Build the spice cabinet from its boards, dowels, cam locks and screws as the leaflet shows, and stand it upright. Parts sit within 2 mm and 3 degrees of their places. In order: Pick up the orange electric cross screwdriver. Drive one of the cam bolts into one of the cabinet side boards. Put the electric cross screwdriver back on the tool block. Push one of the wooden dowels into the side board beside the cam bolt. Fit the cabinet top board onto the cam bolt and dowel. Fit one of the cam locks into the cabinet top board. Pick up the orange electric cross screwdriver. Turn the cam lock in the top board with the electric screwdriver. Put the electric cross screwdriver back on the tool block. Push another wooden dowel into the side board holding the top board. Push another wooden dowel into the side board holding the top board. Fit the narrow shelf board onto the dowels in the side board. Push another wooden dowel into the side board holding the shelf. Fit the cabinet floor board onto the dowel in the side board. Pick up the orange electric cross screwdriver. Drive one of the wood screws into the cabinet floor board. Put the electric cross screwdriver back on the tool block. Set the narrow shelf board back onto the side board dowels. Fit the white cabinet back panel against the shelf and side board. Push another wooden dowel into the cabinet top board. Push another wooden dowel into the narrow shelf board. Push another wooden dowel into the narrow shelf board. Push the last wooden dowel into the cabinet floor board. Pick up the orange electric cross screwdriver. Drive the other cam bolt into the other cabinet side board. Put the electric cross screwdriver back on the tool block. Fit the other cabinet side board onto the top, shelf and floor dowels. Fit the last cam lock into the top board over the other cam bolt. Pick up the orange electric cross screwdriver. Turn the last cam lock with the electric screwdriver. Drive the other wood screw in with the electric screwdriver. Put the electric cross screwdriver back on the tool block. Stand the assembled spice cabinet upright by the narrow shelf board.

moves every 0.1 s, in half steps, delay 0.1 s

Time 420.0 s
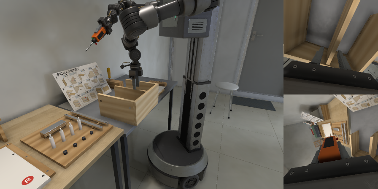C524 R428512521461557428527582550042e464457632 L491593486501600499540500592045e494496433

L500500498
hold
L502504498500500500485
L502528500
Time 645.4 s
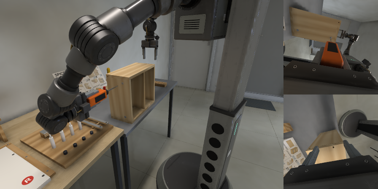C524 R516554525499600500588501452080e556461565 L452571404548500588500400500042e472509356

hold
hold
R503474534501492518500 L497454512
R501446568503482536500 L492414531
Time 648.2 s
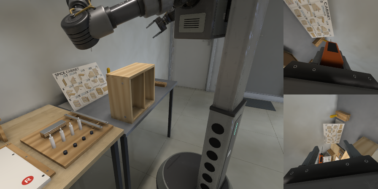C524 R518511578418558500558582500080e634462600 L422516498472557577479418554042e452502390

hold
R500502506 L500498506
L500498504500500502500
hold
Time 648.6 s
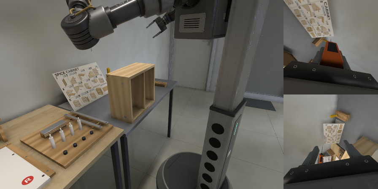C524 R518511578418558500558582500080e634462600 L422516498472557577480418554042e452502390

hold
R502498498
hold
L502498502 B501500496
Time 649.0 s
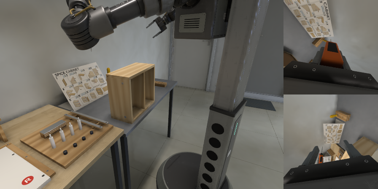C524 R518511578418558500558582500080e634462600 L422516498472557577480418554042e452502390

B504500486
B507500473
R502500504 L502498506 B509500461
B512499451
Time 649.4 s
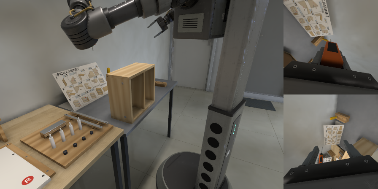C524 R522511581418558503558582498080e638462599 L423516505475557578482418554042e449502397

B515499441
R504500504 B517499434
R504500502 L502498504 B518499429
R504500500 B519499424
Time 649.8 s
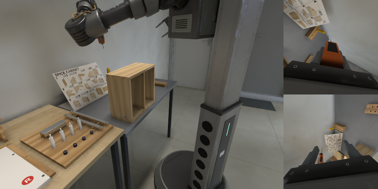C524 R542511597420558517556582488080e660462594 L432516538488557581491418557042e438502427

B520498420
B520498420
L504496500 B520498422
B519499426
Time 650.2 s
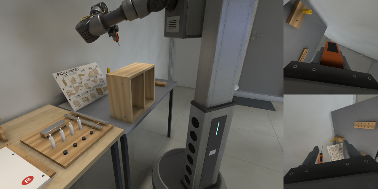C524 R573511612426558535552582475080e687462582 L452516581507557582505418557042e433502471

B517499431
B515499437
B514499444
L500496496 B511499456
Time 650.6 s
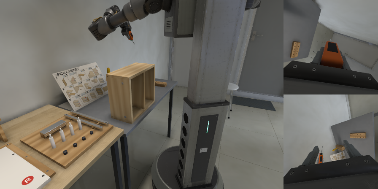C524 R603511619435558549546582465080e708462566 L479516613524557578516418555042e437502510

R498498498 L498496496 B509499466
B505500479
L496498494 B503500490
R494498496 L493498492
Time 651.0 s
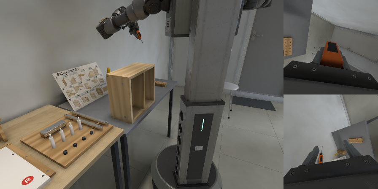C524 R619511620440558556542582460080e717462557 L494516627531557576522418553042e441502528

hold
hold
hold
hold
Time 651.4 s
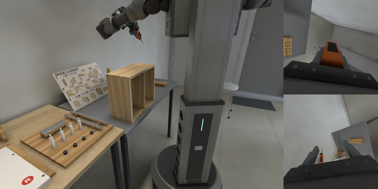C524 R618511620441558556542582460080e717462557 L494516627532557576522418553042e441502529

L516530499498518526500
L530560496498538552500
L538574495497548564500
L540572497495552563500e530486554
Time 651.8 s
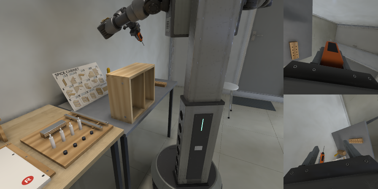C524 R618511620441558556542582460080e717462557 L497522627531564571543424549042e443502532

L548564496495554561500e526464558
L556556496492556557500e531452566
L564550493492560553500e538442571
L564548495490562551500e546438575
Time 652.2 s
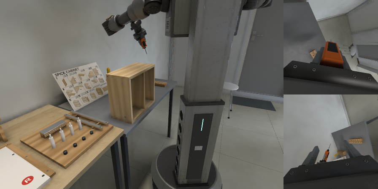C524 R618511620441558556542582460080e717462557 L507537627524578557585455526042e450497544

L564546495490564547500e556440574
L562548495487566543500e564442571
L550556494485568541500e567458563
L532566494485570539500e570486553
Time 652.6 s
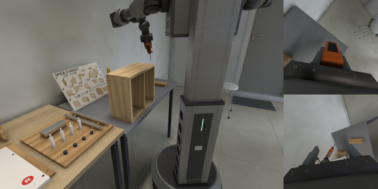C524 R618511620441558556542582460080e717462557 L520547626518590540598488485042e461485559

L517574491483572535500e565504541
L507578491482572529500e563510535
L501578492482572525500
L501578492480572524500
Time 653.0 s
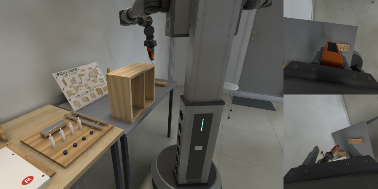C524 R619511620441558556542582460080e717462557 L524563625509597521578506438042e475484569

L501578492477574520500
L503574492477572516500
L502558496487546509500
L500538498496518504500
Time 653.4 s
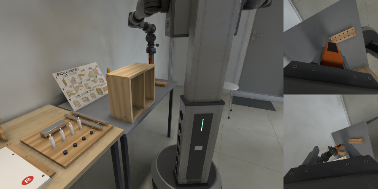C524 R618511620441558556542582460080e717462557 L525580623502600502536501407042e492488575

L498520496
hold
hold
hold
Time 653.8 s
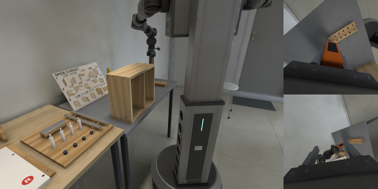C524 R618511620440558556542582460080e717462557 L525586623500600501528500404042e496491576

hold
hold
L498496498
hold
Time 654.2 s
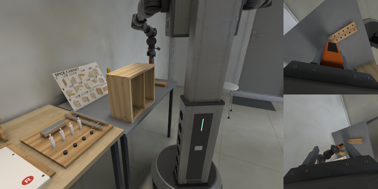C524 R619511620440558556542582460080e717462557 L525586623500600501528500404042e496491576

hold
hold
hold
L500506500498500500500
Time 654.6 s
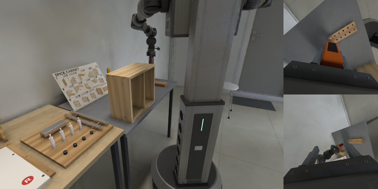C524 R618511620440558556542582460080e717462557 L524585623500600501529501404042e495491576

L500514500
L500518500
L500514500
L500512500
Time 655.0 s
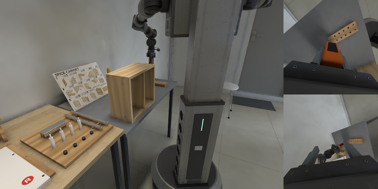C524 R619511620440558556542582460080e717462557 L524588623500600500528500404042e497492576

L500512498e500514502
L500512498
L498508498
L498496500
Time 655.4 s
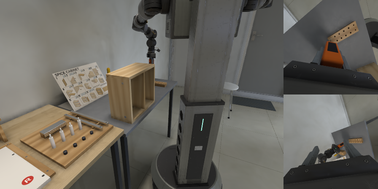C524 R619511619440557556542582460080e717463556 L525589623500600500529500404042e497494576

L498484500
L500466500
L500452498
L500450498
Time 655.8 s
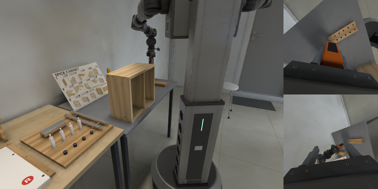C524 R618511620440558556542582460080e717463557 L524585623500600500528500404042e496492576

L500454498
L502470502
L500488500
hold
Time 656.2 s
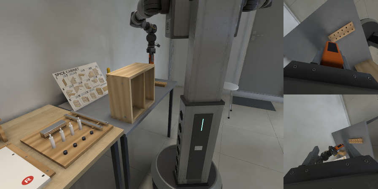C524 R618511620440558556542582460080e717463557 L524578623500600500528500404042e493487576

hold
B500500501
B497500508
B492500521
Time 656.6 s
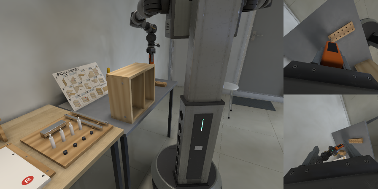C524 R618511620440558556542582460080e717463557 L524578623500600500529500404042e493487576

B486500537
R494496494 L494496494 B481499550
B477499561
R494496494 B474498569
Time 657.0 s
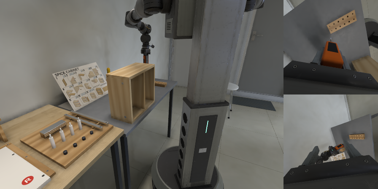C524 R601511617434558548546582465080e709463564 L507578608500600499540500408042e484487562

R498498496 L500496496500498500500 B472498573
B471498574
B473498570
L502496500 B475498565
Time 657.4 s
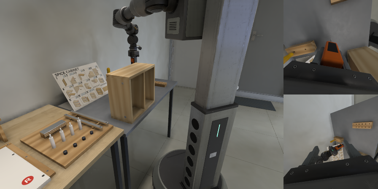C524 R571511605426558533553582476080e688463576 L481578576500600499559499419042e469487527

B479499555
B483499542
R504502504 L504498504 B488499530
R506502506 L504498506 B494500516
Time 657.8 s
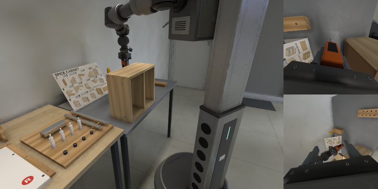C524 R551511592421558522556582485080e670463583 L467578551500600500571500429042e462487498

R506502506 L504498506500502500500
hold
hold
R500498498
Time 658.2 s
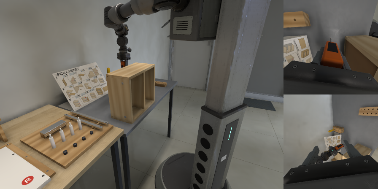C524 R551511592421558520556582485080e668463584 L466578549500600500571500430042e462487493

hold
hold
hold
L502498502
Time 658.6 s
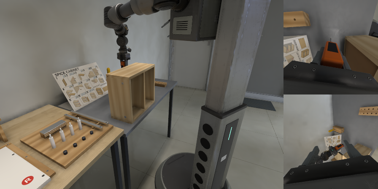C524 R550511591421558520556582485080e668463584 L466578549500600500571500430042e462487493

hold
hold
L532478524500506500500e522476526
L562460549500510500500e548452552
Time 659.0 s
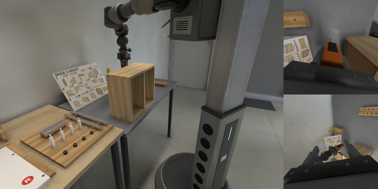C524 R550511592421558520556582485080e668463584 L467578549500600499571499430042e462487493

L581448566500512500500e565450561
L581450566500512500500e571454557
L579450562500514502500e576456556
L577448558502514502500
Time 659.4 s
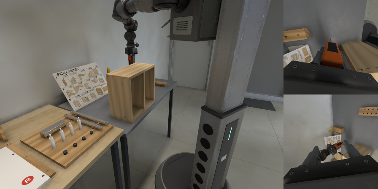C524 R551511592421558520556582485080e668463584 L483569562501600500565499424042e473478505

L575440542502512500500
L574432522500512500500e544446525
L568420499500512500500e519424507
L564416475500514500500e493418490
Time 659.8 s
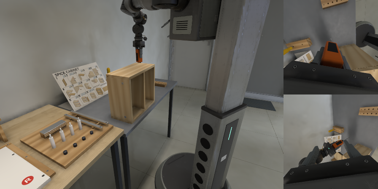C524 R550511592421558520556582485080e668463584 L498556570500600500557500418042e487469512

L559412463500512498500e487416483
L557412460500512498500e497416484
L557414460500512500500e503422484
L555414458500512500500e509418481
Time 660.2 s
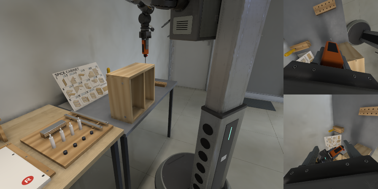C524 R550511591421558520556582485080e668463584 L510539563500600501550501413042e486452510

L542420443498512498500e494422470
L524430424498514498500e471434458
L505440407500514498500
L490448400500512500500e449444440
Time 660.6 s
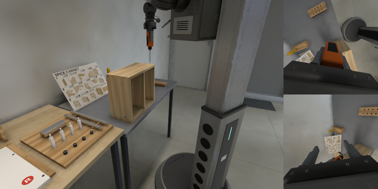C524 R551511592421558520556582485080e668463584 L518523550500600500541500409042e484436504

L484452397500512500500e457438433
L488452399498512498500e459444431
L490452398498512498500e456454429
L491458406498512500500
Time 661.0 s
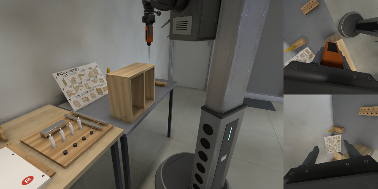C524 R550511591421558520556582485080e668463584 L515514529500600500533500406042e474425491

L493486438500508500500
L496514474
L498520498
hold
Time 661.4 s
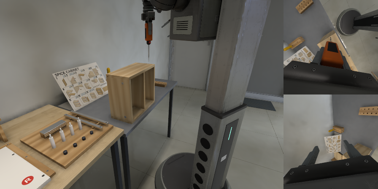C524 R550511591421558521556582485080e668463584 L514512519500600501529501404042e468421483

hold
hold
hold
hold
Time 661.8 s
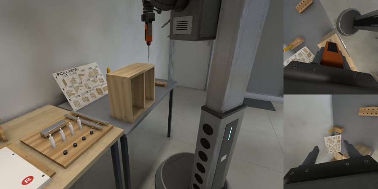C524 R551511592421558520556582485080e668463584 L514513520500600500529500404042e468422484

L498498498
L498498498
L500498498
hold
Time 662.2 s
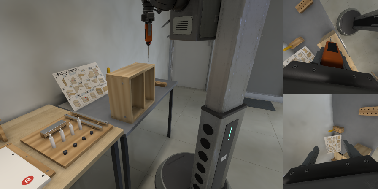C524 R550511592421558520556582485080e668463584 L514513519500600501529500404042e468422483

hold
hold
L500506500498500500500
L500512502
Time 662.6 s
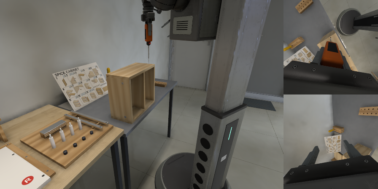C524 R550511591421558520556582485080e668463584 L514513519500600501529500404042e468422483

hold
hold
L502498498
hold
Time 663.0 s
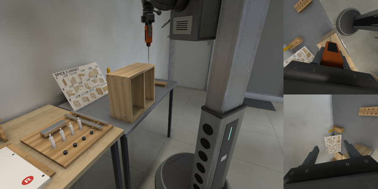C524 R550511592421558520556582485080e668463584 L514515519500600499529500404042e468423484

hold
L500498500500500498500
L500498500502500498500
hold
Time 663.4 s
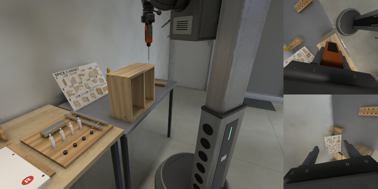C524 R550511591421558520556582485080e668463584 L514515519501600500529499404042e468424484

hold
hold
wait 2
L500498502
hold
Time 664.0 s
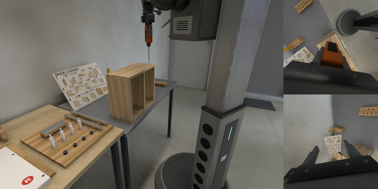C524 R550511591421558520556582485080e668463584 L514515519501600500529500404042e467424484

hold
L502498500
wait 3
L500498498498502502500
hold
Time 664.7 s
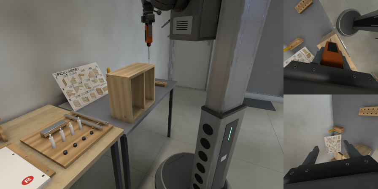C524 R550511591421558520556582485080e668463584 L515515520501600500529500404042e468424484

L500496500500500500500
L500496500
hold
L500500498
